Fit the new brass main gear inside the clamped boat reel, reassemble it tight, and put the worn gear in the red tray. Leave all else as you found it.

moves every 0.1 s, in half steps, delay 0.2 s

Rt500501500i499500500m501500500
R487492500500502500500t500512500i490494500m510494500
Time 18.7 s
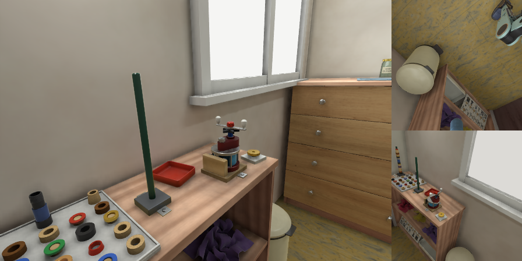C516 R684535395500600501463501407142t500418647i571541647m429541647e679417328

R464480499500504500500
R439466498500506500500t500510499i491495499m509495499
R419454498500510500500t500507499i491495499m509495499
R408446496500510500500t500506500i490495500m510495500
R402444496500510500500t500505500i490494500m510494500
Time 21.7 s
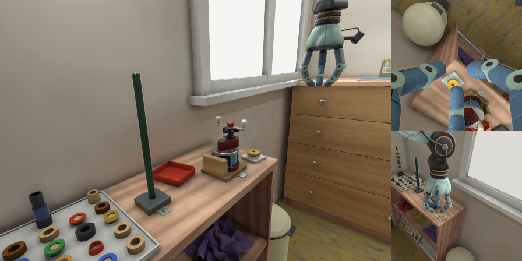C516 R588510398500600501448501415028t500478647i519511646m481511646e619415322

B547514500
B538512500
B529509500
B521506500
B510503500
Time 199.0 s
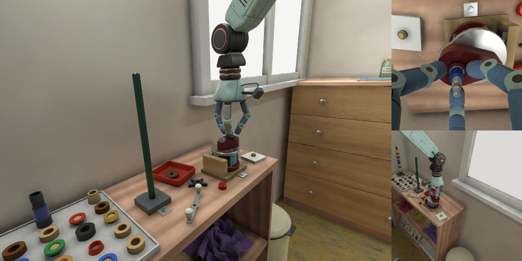C516 R525541390500600501402500481026t500479646i518510647m482511646e567427335

R485468484500476500500t500492500i507504500m493504500
R471484471500456500500
R459502458499436498500
R450518450499422498500
R447530445498416501500
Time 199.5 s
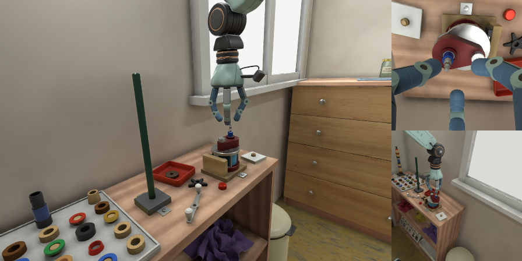C516 R521531387500600501407500463040t500472646i524513647m477514646e569423330

R448538444498418501500
R448548444498418501500
R447556445500418500500
R453562450500424500500
R460564460500438503500
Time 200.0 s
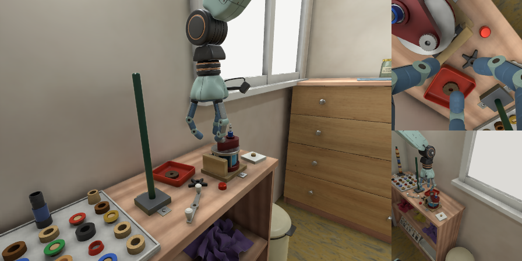C516 R507540373500600500457501409042t500471646i525514647m475515646e562427327

R477564475500462503500
R489564488498482501500
R498556497500494500500
R500546500
R500526500
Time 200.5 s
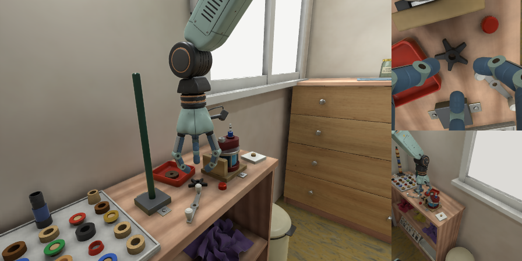C516 R498557364500600500504500400042t500471646i525514647m475515646e551435328

hold
hold
hold
R502508499500498500500
R502518499
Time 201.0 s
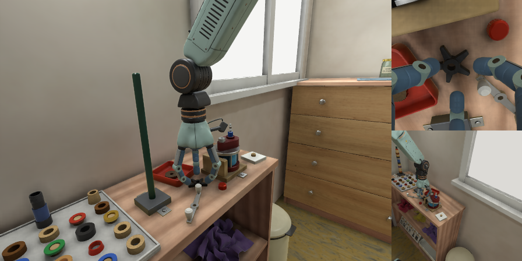C516 R498563364500600501505501400042t500471646i525514647m475515646e549438330

R502522499500498500500
R500518500t500504500i495498500m504498500
R500510500
Rt500504500i496498500m504498500
Rt500504500i496497500m504497500
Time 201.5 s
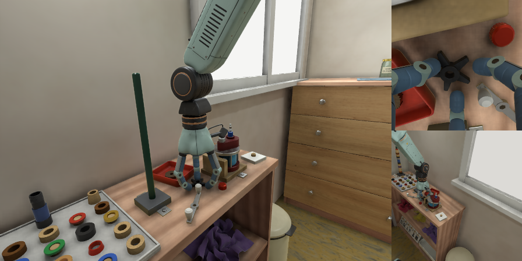C516 R499568363500600501506501400038t500473646i523513647m477514646e547440331

Rt500504500i496497500m504497500
Rt500502500i496497500m504497500
Rt500499500i495497500m504497500
Ri495497500m504497500
Ri495496500m505497500
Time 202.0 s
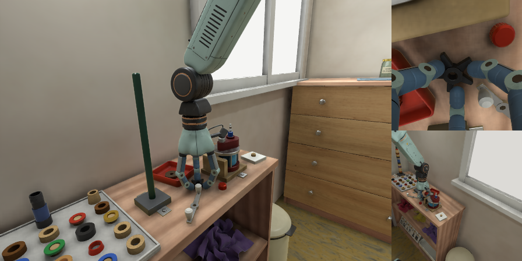C516 R499568363500600501506501400028t500476647i518511647m482511647e547440331

Ri494496500m505497500
Ri494496499m505497500
Ri494496499m505496500
Ri494496499m505496500
Ri498498499m506496499
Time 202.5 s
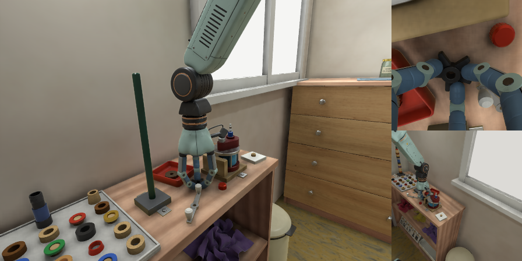C516 R499568363500600501506501400020t500474647i511507648m488508647e547440331

Rt500506498i493495496m507496496
Rt500512495i487492491m513493491
Rt500516494i482490488m517490488
hold
Rm515491490
R500490500
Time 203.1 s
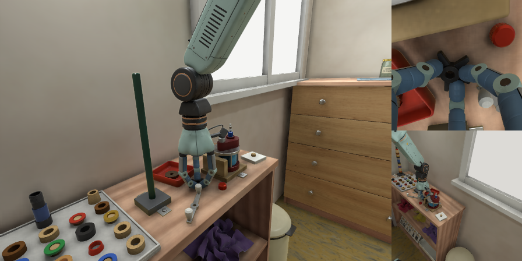C516 R499568363500600501506501400016t500475646i509506647m491506647e547440331

R501476502
R504456505500504500500
R507438510500510500500
R518418521500524500500
R532408533500536500500
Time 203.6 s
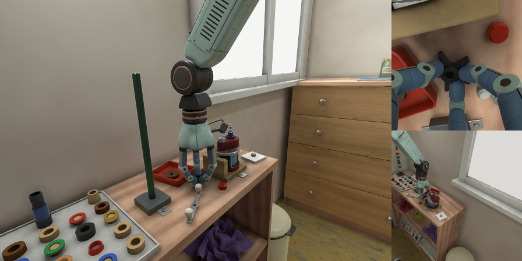C516 R499563364500600501505501400015t500475647i509506647m491506647e549437330

R543408545500548500500
R549418553499558498500
R555428561499564498500
R558438564500568500500
R557454560500566500500
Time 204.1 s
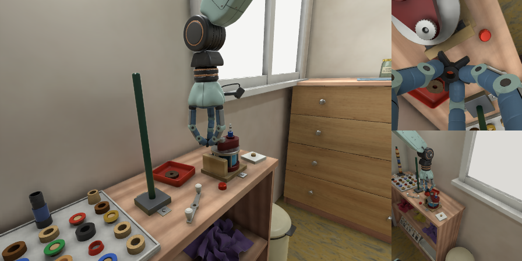C516 R508540374500600501468500405015t500475646i509506647m491506647e562426327

R551472555500558497500
R535496537500540497500
R517512520500520500500
R508512507500508500500
hold
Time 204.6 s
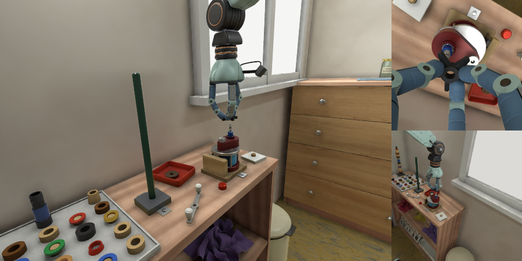C516 R522529388500600500424500435015t500475646i509506647m491506647e570423330

hold
hold
R498504501
R498508501
R498512501
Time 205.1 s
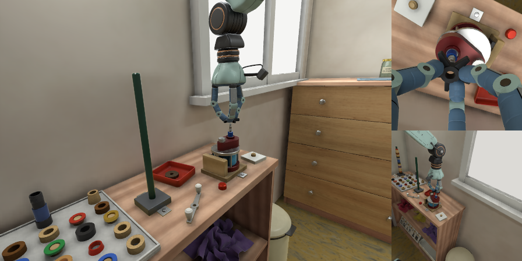C516 R523531389500600500421500438015t500475646i509506647m491506647e570423331

R500516500
R500524500i484489489
R500526500
R500522500
R499516498
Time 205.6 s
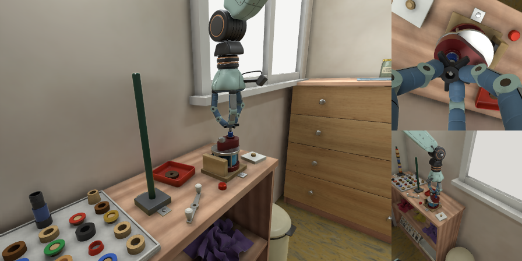C516 R523536389500600500421500438015t500475647i509506647m491506647e568425332

hold
R498508501500502500500
R500500503501512502500
R498502504500524500500
R498502504500530500500
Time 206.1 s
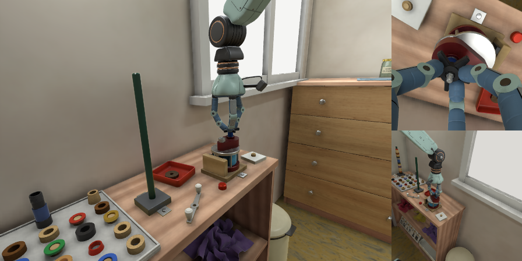C516 R523538389500600500420500440015t500475647i509505647m491505646e567426333

R498502504500532500500
R498502504500532500500
R498502504500530500500
R500502503500518500500
hold
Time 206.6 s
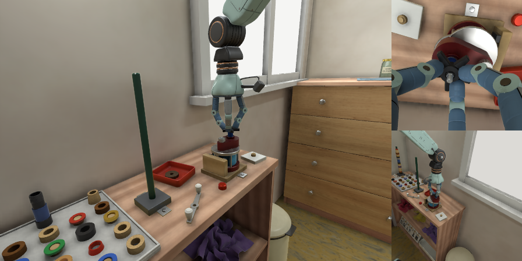C516 R523538390500600500407500464015t500475647i510505647m491506646e567426334

hold
Rt500511496i487493493m511493494
Rt500504499i496497498m504498498
Rt500499500i501500500m499501500
Rt500497500i503501500m497501500
R498502501t500495500i504502500m496502500
Rt500483500i521512499m478512500
Rt500482499i523514498m475513499
Rt500491500i516509499m484508500
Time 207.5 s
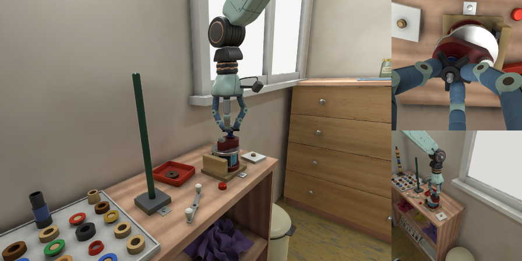C516 R522538390500600500405500469021t500472647i512507647m489507646e567426334

Rt500503500i505503500m495502500
Rt500509500i499499500
Ri498499501m502499500
hold
Rt500494500i506504500m494504500
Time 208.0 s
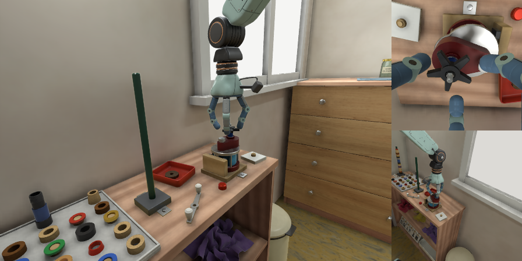C516 R522538390500600500405500469057t500462647i531518646m469517647e567426334

R496500495t500487500i511507500m488507500
R491502492
R487502490m493504500
R487502490
R487502490t500499500
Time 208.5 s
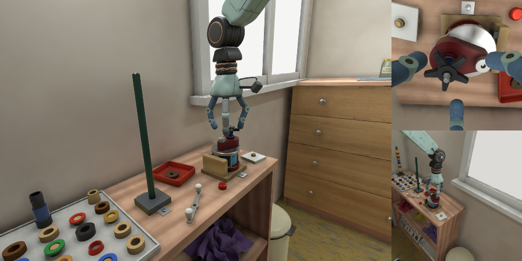C516 R522539389500600500405500469074t500455647i539523647m461522647e567426333

R488502487i501500500
R484500472
R479500461
R463502470t500503500
R452502489t500504500
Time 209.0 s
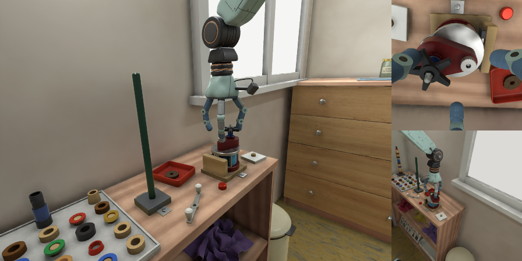C516 R518539385500600500405501469081t500449647i541524647m459524647e565426332

R454502519
R467500539t500505500
R491500552
R515500551t500502500
R536500535t500499500
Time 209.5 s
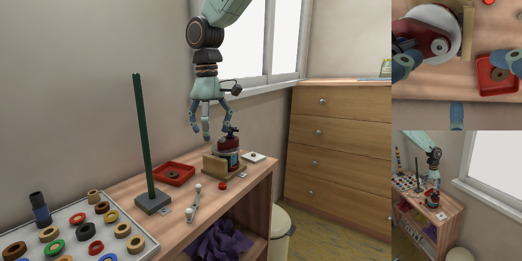C516 R508539385501600500405501469079t500453647i541524647m459524647e560431333

R548502511
R548502484t500495500
R538500464t500494500
R515500449t500494500
R491500447t500496500
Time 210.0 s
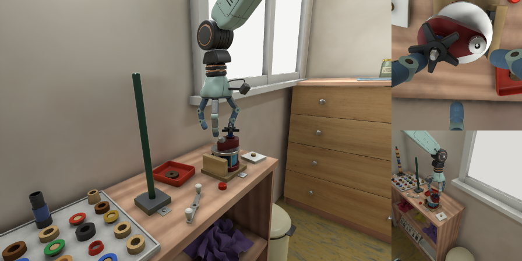C516 R516539391500600500405500469077t500457646i541524647m459524647e564429335

R466500461
R452500483
R451502511t500503501
R458500534t500505501
R481500549t500505500
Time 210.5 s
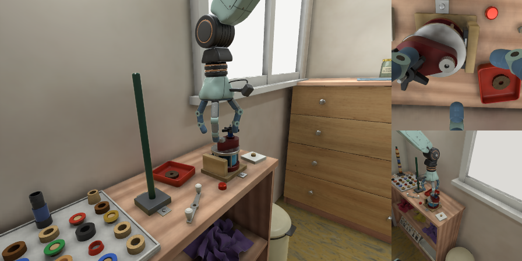C516 R513539381500600500405501469083t500447646i541524647m459524647e563427331

R506502555t500503500
R531500545t500501500
R547500523t500499500
R547500493t500497500
R540500473t500496500
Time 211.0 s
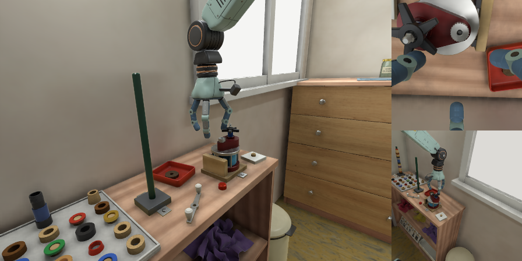C516 R510540392500600500405500469078t500456647i541524647m459524647e561432337

R522500476t500495500
R509500488t500496500
hold
hold
R503500480500488500500
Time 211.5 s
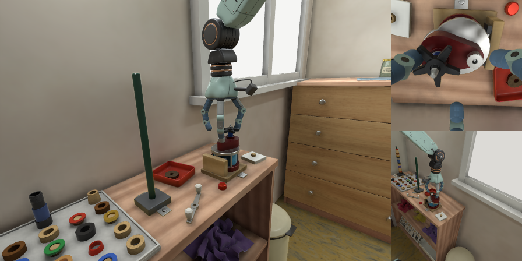C516 R518539389500600500405500468080t500451647i541524647m459524647e565428334

R505500464500476500500
R501500457500470500500
R494500462500470500500t500502500
R486500468500470500500
R484500475500470500500t500504500
